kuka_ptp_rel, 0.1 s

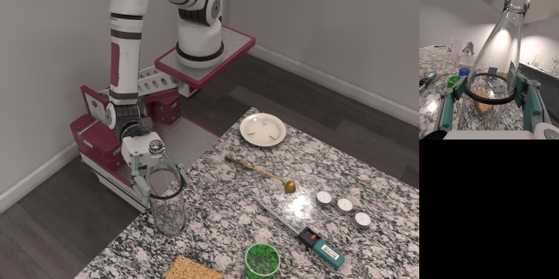R joints 77 46 6 106 124 70 6, 625 -577 1092, 92 -38 -1, -37 -90 25, 81. Torso joints 441. Camera 986 -895 1752, -41 54 -74, 79 61 0

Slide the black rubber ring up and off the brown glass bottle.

PTP_REL {A1 -0.05, A2 0.28, A3 -0.07, A4 -0.11, A5 0.04, A6 0.12, A7 -0.39}
GRIP(65.4)
